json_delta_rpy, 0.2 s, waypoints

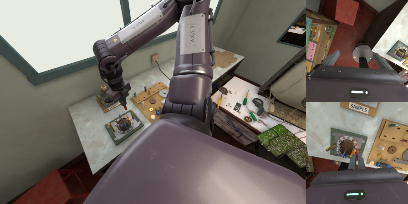R 391 -313 172, -1 0 -100, -10 -100 0, 5. L 494 180 336, 0 0 -100, 0 -100 0, 110. Base. Head -63 50. Camera 89 -69 613, 28 -57 -77, -89 -45 0

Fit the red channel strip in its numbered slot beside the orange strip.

{"right": {"position": {"x": 1.0, "y": 19.9, "z": -17.7}, "rotation": {"roll": 0.2, "pitch": -0.4, "yaw": 10.5}, "grip": 0.00}, "left": {"position": {"x": 0.3, "y": 0.3, "z": -0.1}, "rotation": {"roll": -0.1, "pitch": 0.0, "yaw": 0.0}}, "base": {"forward": 0.0, "left": 0.1, "turn_left": 0.0}, "head": {"pan": 0.1, "tilt": 0.0}}
